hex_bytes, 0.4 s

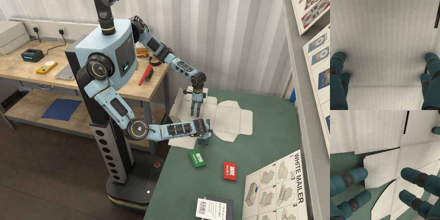R 168 961 851, 26 80 54, 14 -59 80, 41, tips 19 -29 113, 19 28 112, -19 28 112, -19 -28 112. L 147 972 1076, 0 100 0, 30 0 95, 112, tips 18 66 131, 19 -66 131, -19 -66 131, -19 66 131. Base. Camera 1846, -4 67 74, 100 6 0

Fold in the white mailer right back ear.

7EA86C7A97707F0802A4B8008008008008008008008008008008008008008008008008008001878008008008007F3806800800800800800800800800800
